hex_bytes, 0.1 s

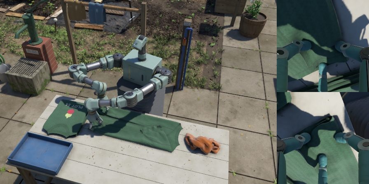R -276 1505 1420, 0 100 0, 97 1 24, 54, tips 0 -35 146, 31 17 146, -30 17 146. L -326 1505 1245, 0 100 0, -27 0 -96, 53, tips 0 35 146, 30 -17 147, -30 -17 147. Base. Camera 1523, 0 68 73, 100 -1 0

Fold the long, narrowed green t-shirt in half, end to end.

800800800800800800A6280081A7F67E27E47FA81C7EF803800800800800800800A6F8007DC7FF7D48127FC82C810809800800800
